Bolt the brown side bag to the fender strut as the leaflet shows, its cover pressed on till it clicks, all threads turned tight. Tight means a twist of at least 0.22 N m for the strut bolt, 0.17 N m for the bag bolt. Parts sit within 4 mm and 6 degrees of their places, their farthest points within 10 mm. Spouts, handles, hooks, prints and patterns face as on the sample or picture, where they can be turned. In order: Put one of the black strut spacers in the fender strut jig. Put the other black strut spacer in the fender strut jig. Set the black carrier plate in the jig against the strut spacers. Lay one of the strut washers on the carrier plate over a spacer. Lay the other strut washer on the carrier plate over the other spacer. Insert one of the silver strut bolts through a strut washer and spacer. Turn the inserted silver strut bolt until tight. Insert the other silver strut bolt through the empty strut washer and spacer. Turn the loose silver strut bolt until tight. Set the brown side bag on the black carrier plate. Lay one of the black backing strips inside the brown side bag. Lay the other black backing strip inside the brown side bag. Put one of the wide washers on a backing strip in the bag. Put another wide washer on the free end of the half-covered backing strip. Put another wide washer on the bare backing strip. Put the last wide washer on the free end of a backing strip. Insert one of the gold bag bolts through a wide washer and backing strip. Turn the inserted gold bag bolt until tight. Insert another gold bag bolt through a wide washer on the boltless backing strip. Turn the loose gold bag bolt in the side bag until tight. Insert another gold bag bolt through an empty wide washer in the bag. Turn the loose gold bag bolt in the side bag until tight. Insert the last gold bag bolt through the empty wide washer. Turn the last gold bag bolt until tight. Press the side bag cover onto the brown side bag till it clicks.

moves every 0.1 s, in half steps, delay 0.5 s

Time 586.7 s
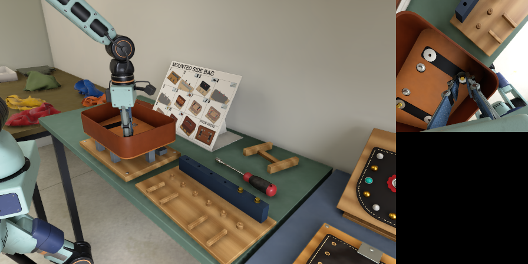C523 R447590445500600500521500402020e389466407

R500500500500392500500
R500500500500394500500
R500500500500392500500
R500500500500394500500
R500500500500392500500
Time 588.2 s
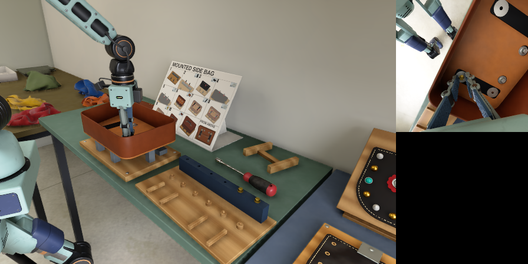C523 R447590445499600500495500600020e390466405

hold
R499500501500504500500
R499500501500538500500
R499500501500578500497
R499500501500600500500
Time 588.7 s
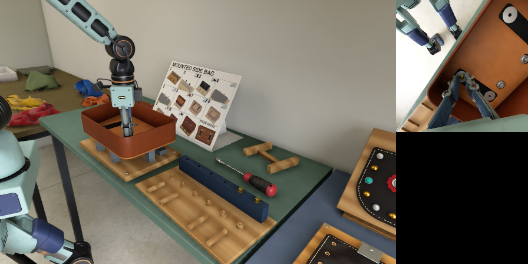C523 R447590444499600500489500599012e390466405

R499500501501608499500
R500500503501608499500
R500500503500608500500
R500500503500608500500
R500500503500606500500
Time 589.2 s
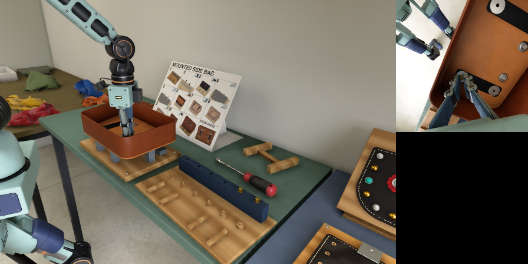C523 R447590444499600500517500599010e390466405

R500500503500608500500
R500500503500606500500
R501500501501606499500
R501500501501608499500
R501500501500608500500
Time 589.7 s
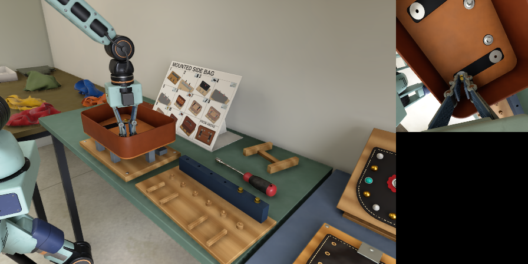C523 R447590444500600500593500538010e389466406

R501500501500608500500
R501500501501608499500
R501500501501606499500
R501500501500608500500
R501500501500608500500
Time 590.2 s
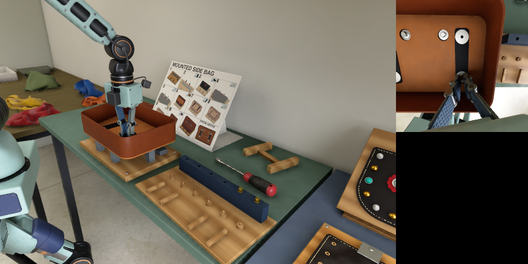C523 R447590444500600500582500442010e389466407

R501500501500608500500
R501500501501604499500
R501500501499604499500
R501500501499608499500
R501500501500606500500
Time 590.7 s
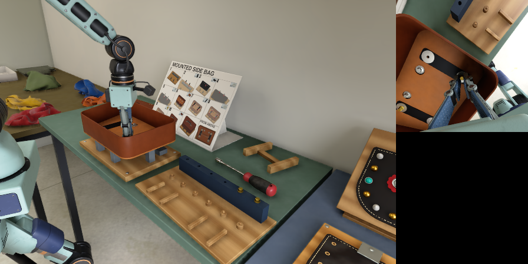C523 R447590444499600500505500400010e389466407

R500500500501606499500
R500500500501608499500
R500500500500604500500
R500500500500570500500
R500500500500528500500
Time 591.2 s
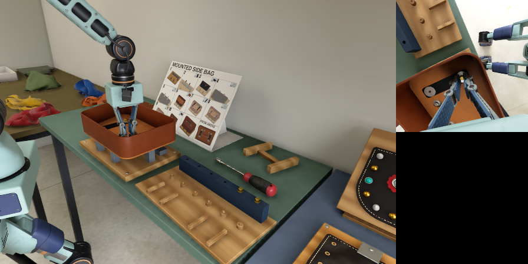C523 R447590444499600499412499452010e389466408

hold
R500500500500500500500
hold
R500500500500500500510
hold
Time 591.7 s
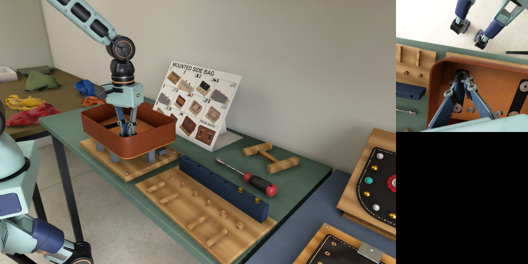C523 R447590444499600500407499538010e388466408

hold
hold
R500502500500496500500
R500500500500464500500
R500500500500422500500
R500500500501400499500
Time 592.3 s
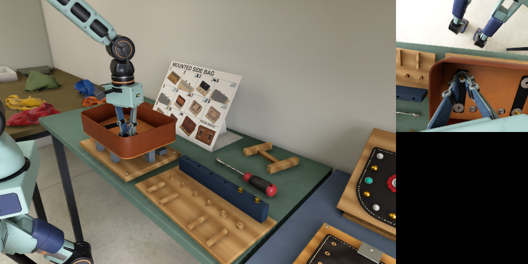C523 R447590444499600501408499540020e388466408

R500500500501392499500
R500500500500392500500
R500500500500392500500
R500500500500394500500
R500500500500394500500
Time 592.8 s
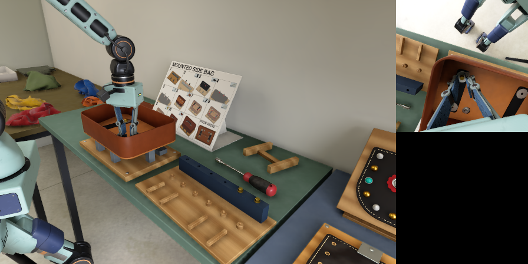C523 R447590444499600500402499522020e389466408

R500500500501392501500
R500500500501394501500
R500500500501394499500
R500500500501392499500
R500500500500394500500
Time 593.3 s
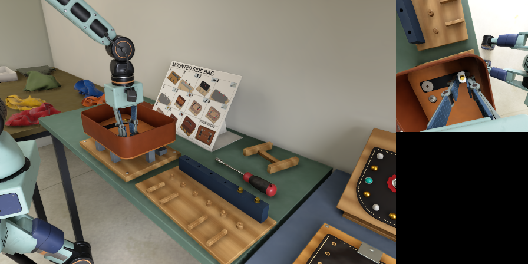C523 R447590444499600501436500423020e389466408

R500500500500396500500
R500500500500394500500
R500500500500392500500
R500500500500394500500
R500500500500394500500
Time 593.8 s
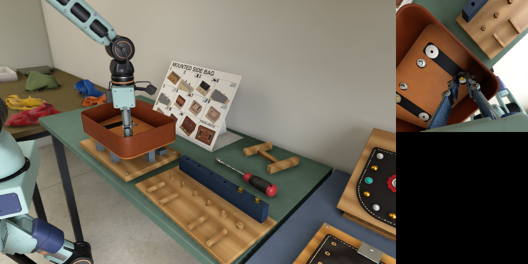C523 R447590444499600501532501405020e389466407

R500500500501394501500
R500500500501392501500
R500500500501392499500
R500500500501392499500e504500490
R500500500500394500500
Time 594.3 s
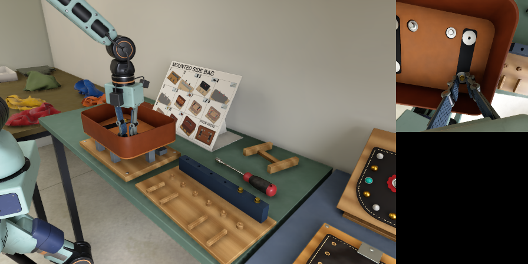C523 R447590444499600500597501476020e390466407

R501500499500394500500
R499500501503394500500
R500500500503396500500
R500500500500430500500
R500500500500470500500
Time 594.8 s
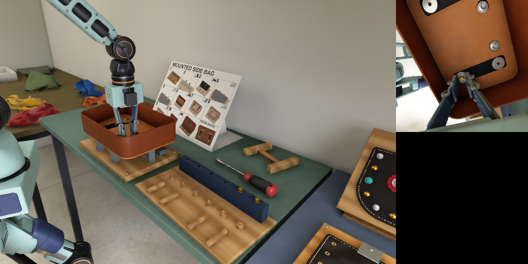C523 R447590445499600500572501569020e390466405

hold
R500500500
R500500500500502500480
hold
hold
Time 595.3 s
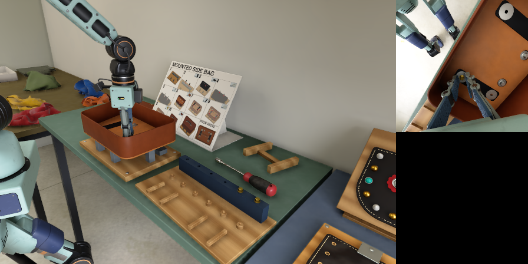C523 R447590444499600500491500600020e391466405

hold
hold
hold
R499500501500502500500
R499500501500536500500
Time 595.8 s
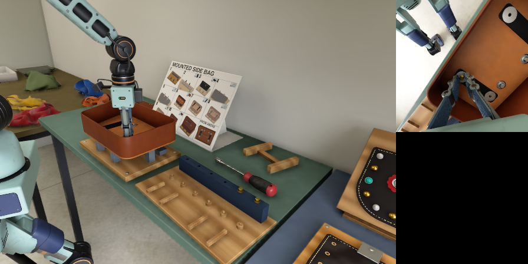C523 R447590444499600500489500599013e391466405

R500500500500578500500
R500500500497600500500
R500500503497608500500
R500500503500606500500
R499500501500606500500
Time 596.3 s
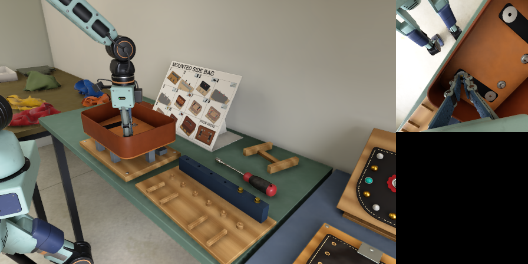C523 R447590444499600500490500599009e391466405

R501500501500608500500
R500500503500606500500
R500500503499606501500
R500500503499608501500
R500500503500608500500
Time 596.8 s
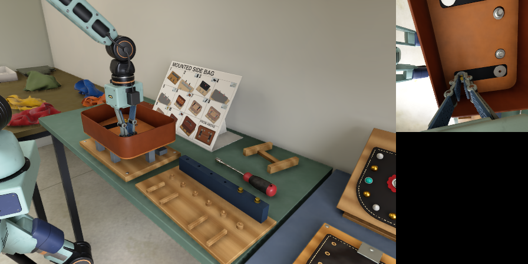C523 R447590444499600500570501571009e391466405

R500500503500606500500
R501500501500606500500
R501500501500608500500
R500502503499608499500
R500502503499608499500
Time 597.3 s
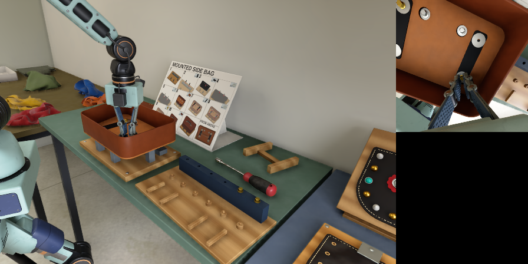C523 R447590444498600500598502479009e390466406

R501500501500606500500
R501500501500606500500
R501502501500608500500
R501502501500606500500
R501502501500608500500
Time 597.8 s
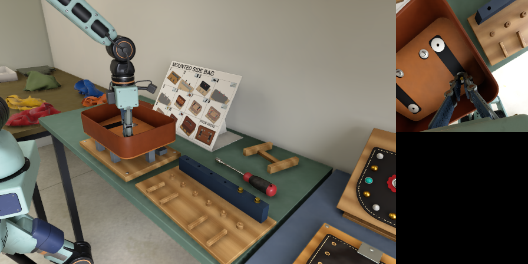C523 R447590444499600500534501406009e390466407

R501502501500608500500
R501502501500606500500
R501502501499606501500
R501502501499606501500
R501502501499604499500
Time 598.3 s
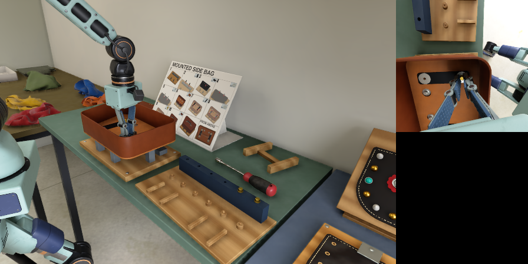C523 R447590444499600501439500421009e389466407

R501502501499570499500
R501500501500530500500
hold
hold
R500500500500498500510
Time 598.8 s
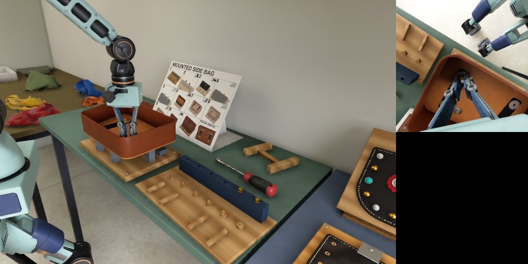C523 R447590444499600500400499510009e389466408

hold
hold
R500502500
R500502500500484500500
R500500500500442500500
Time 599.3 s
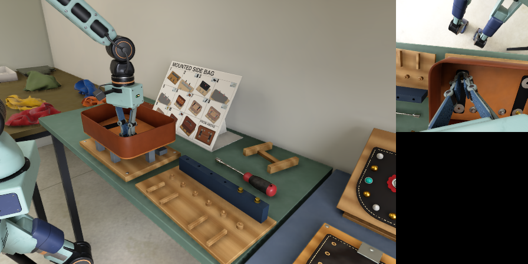C523 R447590444499600500409499541009e389466408

R500500500501408501500
R500500500501396501500
R500500500500392500500
R500500500501394499500
R500500500501394501500
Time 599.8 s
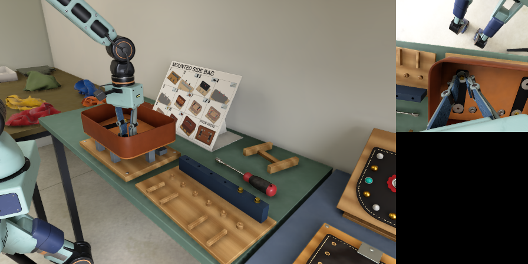C523 R447590444499600500407499536020e389466408

R500500500501392501500
R500500500500394500500
R500500500500394500500
R500500500500394500500
R500500500501394501500
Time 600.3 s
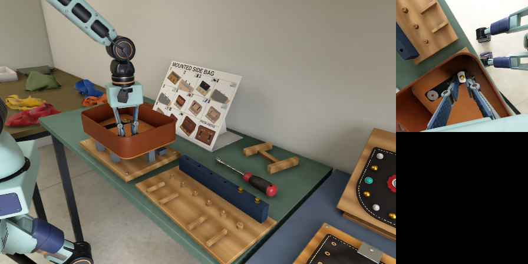C523 R447590444499600500416499446020e389466408

R500500500501392501500
R500500500501392501500
R500500500501394499500
R500500500501394499500
R500500500500394500500
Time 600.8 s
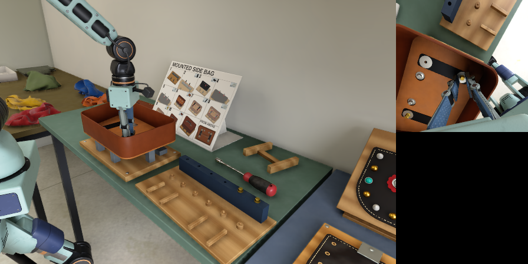C523 R447590445499600500501500400020e390466407

R500500500500392500500
R500500500500394500500
R499500499500394500500
R500500500501392501500
R500500500501392501500
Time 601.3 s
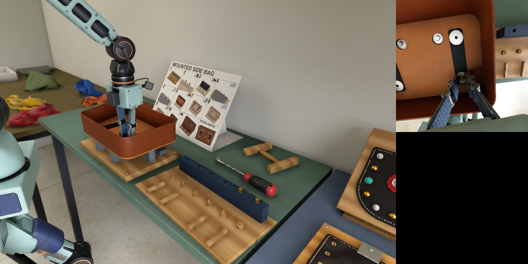C523 R447590445499600500579501439020e390466407

R500500500500394500500
R500500500500394500500
R500500500500392500500
R500500500501394499500
R500500500503410500500
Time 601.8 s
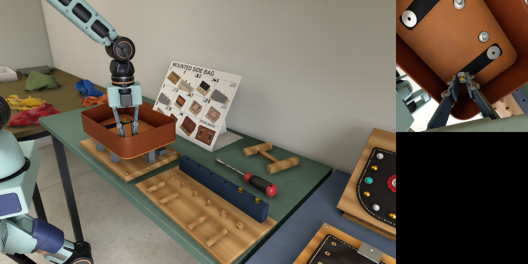C523 R447590444499600500590501544020e390466406

R500500500501452501500
R500500500500486500500
R500500500
hold
R500500500500502500480
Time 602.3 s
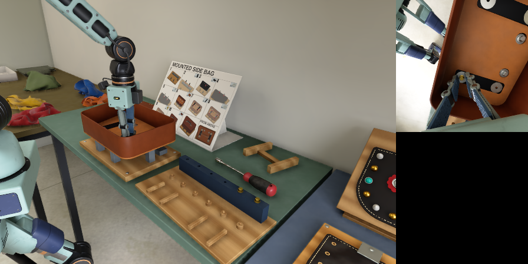C523 R447590445500600500511500599020e390466405

hold
hold
hold
hold
hold
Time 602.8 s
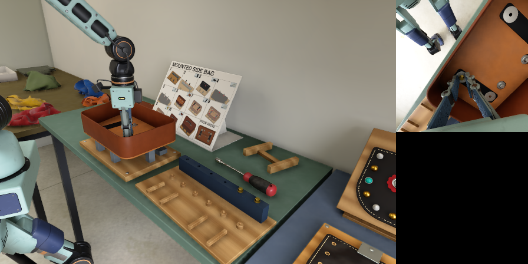C523 R447590444499600500489500599020e390466405

R500502500500516500500
R500502500500556500500
R499502501499590501500
R499502501499602501500
R499502501500604500500
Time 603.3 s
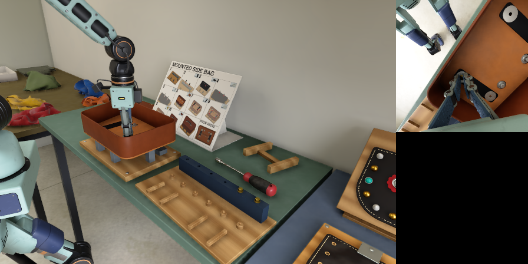C523 R447590444500600500489500599009e390466405

R499502501500606500500
R500502503500604500500
R500502503500604500500
R500502503500604500500
R500502503500604500500
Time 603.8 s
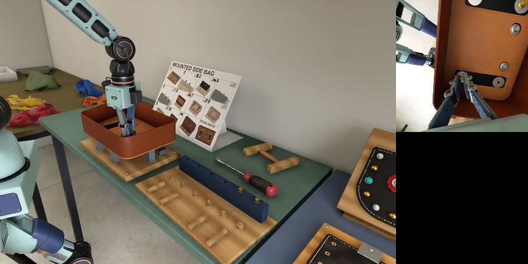C523 R447590444499600500544500590009e390466406

R500502503501606501500
R500502503501606501500
R500502503500604500500
R500502503500604500500
R501502501500604500500
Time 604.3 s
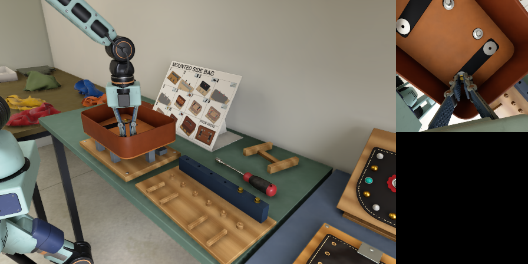C523 R447590444499600500599501513009e390466406

R501502501500606500500
R501502501500604500500
R501502501500604500500
R501502501500604500500
R501502501500604500500
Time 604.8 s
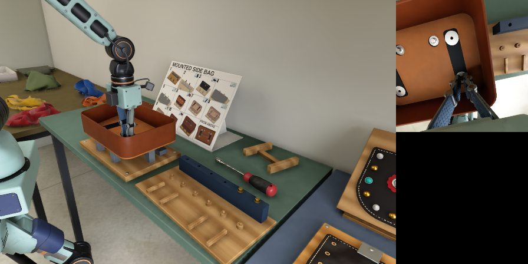C523 R447590444499600500573501432009e389466407

R501502501500604500500
R501502501500604500500
R501502501500604500500
R501502501500604500500
R501502501500604500500
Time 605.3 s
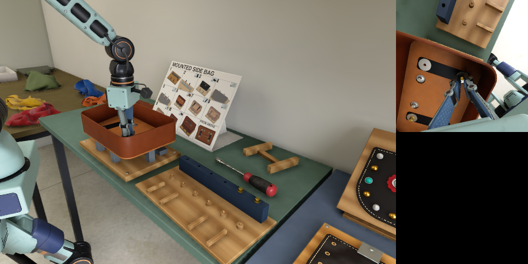C523 R447590444499600500473500404009e389466407

R501502501500606500500
R500502500500596500500
R500500500500460500500
hold
hold
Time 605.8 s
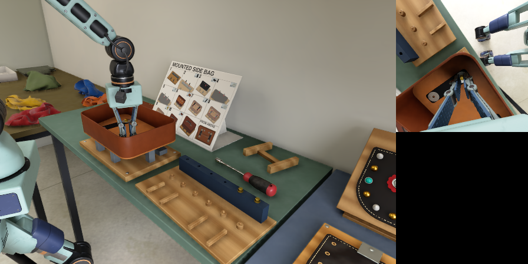C523 R447590444499600500405500468009e389466408

hold
hold
R500500500500500500510
hold
hold
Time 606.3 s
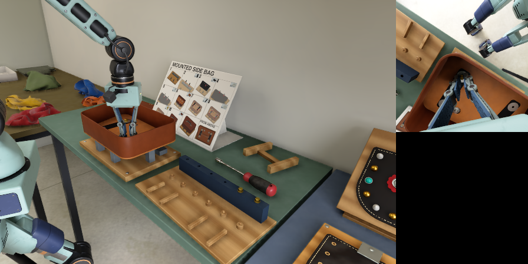C523 R447590445499600500400500491010e389466408

hold
R500500500500476500500
R500500500500432500500
R500500500500400500500
R501498499500390500500
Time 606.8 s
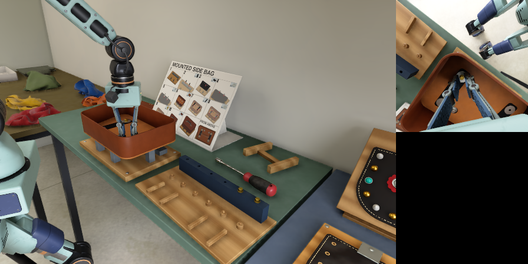C523 R447590445499600500401499488020e389466408

R500498500500414500500
R500500500500458500500
hold
hold
hold
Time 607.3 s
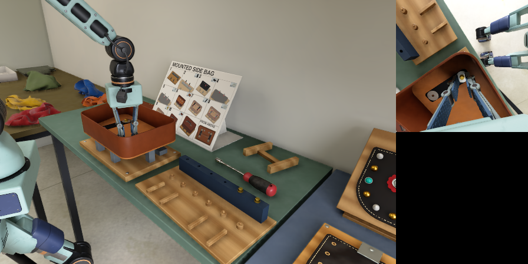C523 R447590445499600500415500447020e389466408

R500480500500498500500
R501456499500492500500
R507432496500484500500
R517422491500476500500
R534432480500474500500
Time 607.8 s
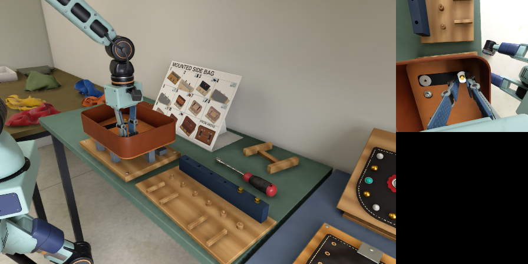C523 R447590445500600500442500419020e389466408

R553450468499472501500
R573474457499470501500
R587490448500468500500
R594498444500466500500
R596500442500466500500
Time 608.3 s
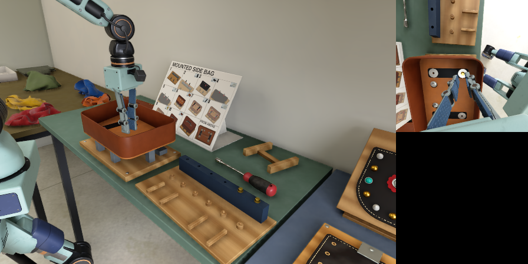C523 R450575443500600500454500411020e382465404

R594502444500464500500
R596500442499464499500
R596500442499466499500
R594500444500466497500
R593502445500464497500
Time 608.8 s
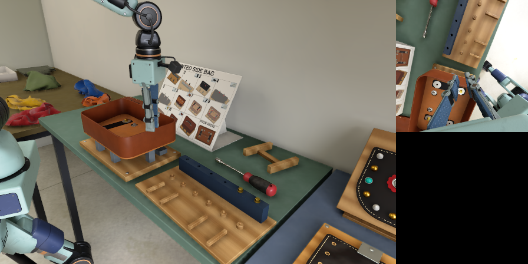C523 R471570430499600501482500402020e392466405

R593500445499464499500
R594500444499466499500
R593502445500466497500
R591510447500466497500
R584520451499468499500
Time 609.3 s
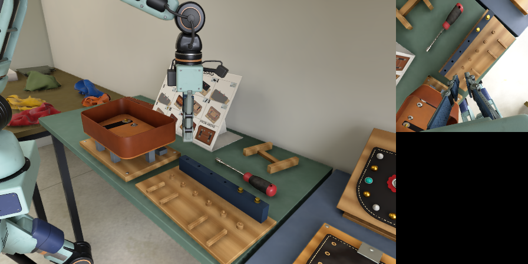C523 R497570415499600501515501401020e413473405

R565536463499472499500
R541550476500476497500
R520566488500476497500
R507578499500476497500
R500568503501484499500
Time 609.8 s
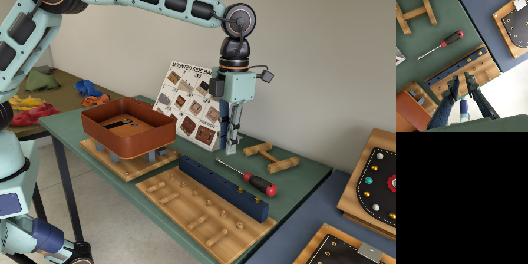C523 R523571400499600500546501411020e434487400

R497546500500494500500
R499522499
R500508500
hold
hold
